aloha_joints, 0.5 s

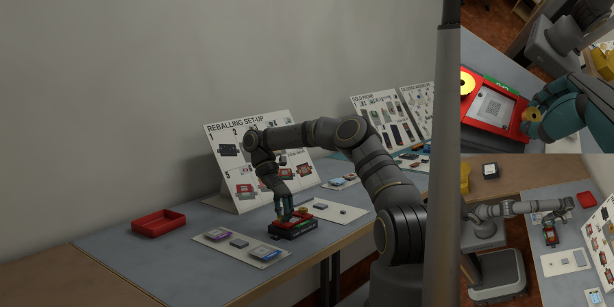R joints 42 56 52 64 -27 112 -156, 451 -115 53, 0 0 -100, -94 33 0, 17, tips 13 25 104, 18 54 105, 4 55 104. Torso joints 391. Base. Camera -260 732 487, 71 -67 -23, -69 -72 -5
[0.742, 0.972, 0.901, 1.113, -0.474, 1.957, -2.721, 0.22, 0.013, 0.025, 0.104, 0.018, 0.054, 0.105, 0.004, 0.055, 0.104, 0.391, 0.000, 0.000, 0.000]

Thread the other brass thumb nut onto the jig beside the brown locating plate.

[0.829, 0.944, 0.882, 1.154, -0.283, 1.835, -2.425, 0.03, 0.014, 0.040, 0.100, 0.017, 0.043, 0.101, 0.003, 0.051, 0.103, 0.391, 0.000, 0.000, 0.000]
